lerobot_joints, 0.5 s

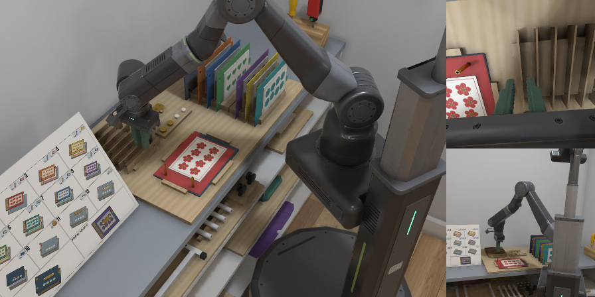R joints -66 51 76 0 53 -54, 351 487 880, 0 0 -100, 87 49 0, 17. Torso joints 474. Base. Camera -764 841 1961, 63 -35 -69, -49 -87 -1
{"j1.pos": -65.7, "j2.pos": 51.4, "j3.pos": 75.6, "j4.pos": -0.1, "j5.pos": 53.0, "j6.pos": -53.9, "grip.pos": 16, "t1.pos": 473.6, "forward.pos": 0.0, "left.pos": 0.0, "turn_left.pos": 0.0}

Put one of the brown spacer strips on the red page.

{"j1.pos": -65.5, "j2.pos": 52.9, "j3.pos": 75.7, "j4.pos": 0.0, "j5.pos": 51.5, "j6.pos": -54.1, "grip.pos": 16, "t1.pos": 473.5, "forward.pos": 0.0, "left.pos": 0.1, "turn_left.pos": 0.0}
